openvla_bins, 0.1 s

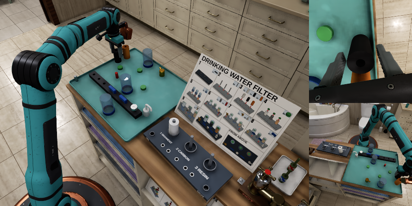R -216 -287 1324, 3 67 74, -73 -49 47, 56. Camera 844, -3 -67 -74

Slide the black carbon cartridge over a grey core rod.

128 127 128 128 129 129 36
